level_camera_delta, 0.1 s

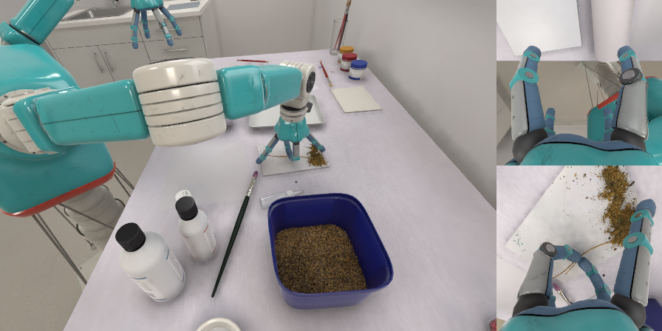R 78 426 483, -1 100 0, 18 0 -98, 0, tips 0 -6 111, 90 0 114, 0 7 111, -86 0 117. L -288 182 783, 0 100 0, 69 0 -73, 126, tips 0 73 123, 73 0 123, 0 -73 123, -73 0 123. Camera 444, -6 68 73, 100 8 0

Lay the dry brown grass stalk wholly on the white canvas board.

R500500500500500500500t500502499i500500500m500497498r496500497 L500500500
